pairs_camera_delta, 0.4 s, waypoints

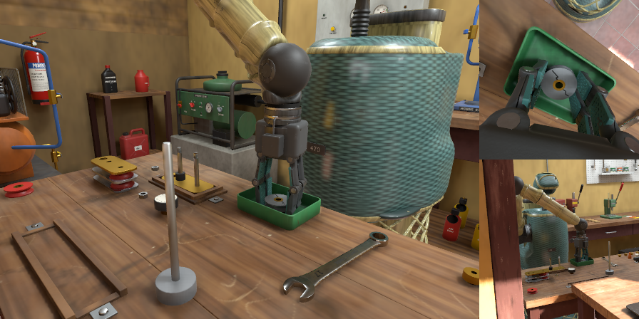R 73 72 596, -1 95 30, 87 15 -46, 47. Camera 1075, 0 -95 -30

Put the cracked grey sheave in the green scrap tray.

position x=+0 y=+3 z=+1 rotation rx=-0.1 ry=+0.0 rz=+0.1 grip=+15
